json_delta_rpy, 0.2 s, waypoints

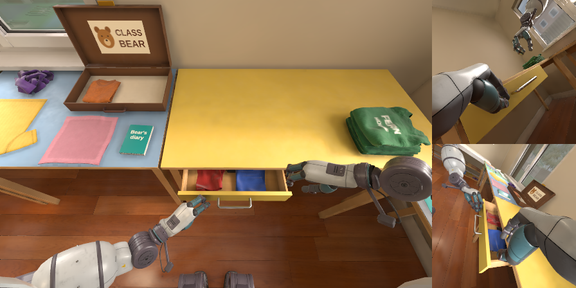R 394 -273 835, 8 15 -98, 46 87 17, 30, tips 21 33 153, 30 83 154, 6 83 155. L 366 47 678, 54 -58 -61, -42 45 -79, 0, tips 21 -50 153, 31 -65 155, 6 -61 153. Base. Head 0 58. Camera 192 0 1410, 53 0 -85, 0 -100 0

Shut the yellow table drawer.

{"right": {"position": {"x": 0.7, "y": 0.2, "z": -0.4}, "thumb": {"thumb_x": 0.1, "thumb_y": -0.4, "thumb_z": 0.5}, "index": {"index_x": 0.0, "index_y": 0.7, "index_z": 0.4}, "middle": {"middle_x": -0.2, "middle_y": 0.6, "middle_z": 0.2}}, "left": {"position": {"x": 27.5, "y": 1.1, "z": -0.1}, "rotation": {"roll": 0.0, "pitch": 0.3, "yaw": 0.2}, "thumb": {"thumb_x": 0.4, "thumb_y": -2.9, "thumb_z": -0.8}, "index": {"index_x": -0.2, "index_y": 2.6, "index_z": -0.9}, "middle": {"middle_x": -0.8, "middle_y": -2.8, "middle_z": 0.9}}}
